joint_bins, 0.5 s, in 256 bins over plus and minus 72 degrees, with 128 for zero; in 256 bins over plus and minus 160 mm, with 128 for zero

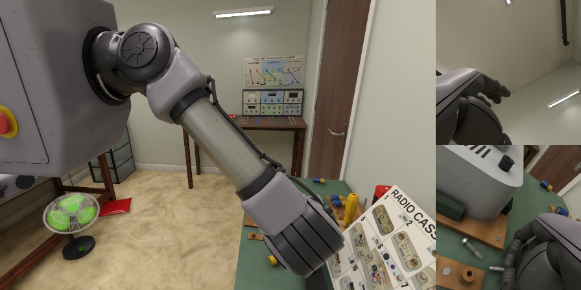R joints -27 43 88 26 -25 26, 321 -558 3, 0 0 -100, 97 -25 0, 0, tips 16 38 108, 21 50 109, 5 45 64, -12 42 57, -28 39 52. L joints -52 10 140 10 30 0, 311 270 381, 98 -14 -16, -17 -4 -98, 96, tips 15 12 123, 26 -105 124, 5 -106 125, -16 -106 122, -40 -102 103. Torso joints 587. Base. Camera -321 -391 590, 92 17 -35, 17 -98 -4

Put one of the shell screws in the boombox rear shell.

122 129 141 94 120 153 0 128 129 128 128 128 128 128 128 128 128 128 128 128 128 128 128 128 128 128 128 128 255 128 128 128 128 128 128 128 128 128 128 128 128 128 128 128 128 128 128 128
